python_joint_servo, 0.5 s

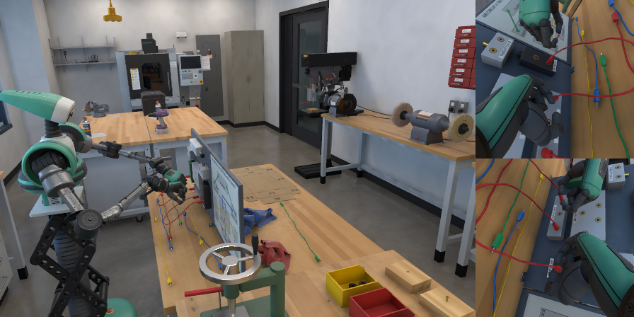R joints 29 39 -37 109 34 -52 -38, 551 -135 138, 63 -23 -74, 36 93 2, 7, tips 18 31 106, 18 63 108, 6 43 73, -10 40 66, -22 40 59. L joints 57 42 -72 93 62 -27 -26, 567 50 114, 48 -10 -87, -32 91 -28, 7, tips 18 -31 107, 18 -63 108, 6 -43 73, -10 -40 66, -22 -39 59. Torso joints 382. Base. Camera 374 -1691 854, 27 91 -31, 96 -29 -4
right.servo_j([0.499, 0.677, -0.644, 1.898, 0.590, -0.913, -0.661])
right.gripper.move(0.007)
right.move_thumb(0.018, 0.031, 0.106)
right.move_index(0.018, 0.063, 0.108)
right.move_middle(0.006, 0.043, 0.073)
right.move_ring(-0.010, 0.040, 0.066)
right.move_little(-0.022, 0.040, 0.059)
left.servo_j([0.989, 0.734, -1.262, 1.629, 1.087, -0.471, -0.449])
left.gripper.move(0.007)
left.move_thumb(0.018, -0.031, 0.107)
left.move_index(0.018, -0.063, 0.108)
left.move_middle(0.006, -0.043, 0.073)
left.move_ring(-0.010, -0.040, 0.066)
left.move_little(-0.022, -0.039, 0.059)
torso.move(0.382)
base.move(0.000, 0.000, 0.000)

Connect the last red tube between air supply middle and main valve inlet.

right.servo_j([0.204, 0.639, -0.541, 2.135, 0.118, -1.095, -0.234])
right.move_index(0.018, 0.062, 0.107)
right.move_middle(0.006, 0.044, 0.073)
right.move_little(-0.022, 0.040, 0.060)
left.servo_j([0.707, 0.946, -1.058, 2.038, 0.384, -0.815, 0.255])
left.move_thumb(0.018, -0.031, 0.106)
left.move_middle(0.006, -0.044, 0.074)
left.move_ring(-0.010, -0.041, 0.066)
left.move_little(-0.021, -0.039, 0.059)
